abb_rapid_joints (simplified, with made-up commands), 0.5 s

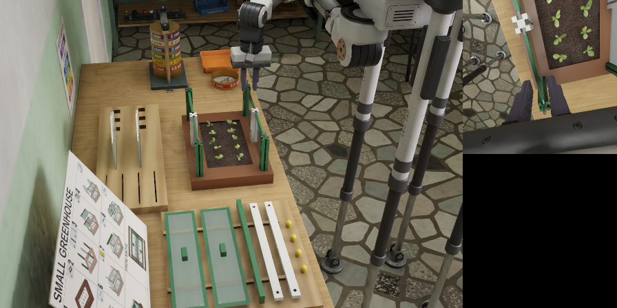R joints 87 98 -77 140 105 -91 -34, 533 -78 176, 2 0 -100, 100 -2 2, 22. Torso joints 639. Base. Camera 830 1316 1013, -14 -78 -61, -99 17 1
MoveAbsJ [86.7,98.0,-76.8,140.4,104.5,-91.4,-34.2], v10, fine, tool0;
g_MoveTo 22.3;
Set_torso [638.9];
Set_base [0.0,0.0,0.0];

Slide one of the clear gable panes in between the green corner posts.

MoveAbsJ [71.1,100.7,-80.3,120.8,103.9,-92.1,-38.3], v300, fine, tool0;
Set_torso [639.7];
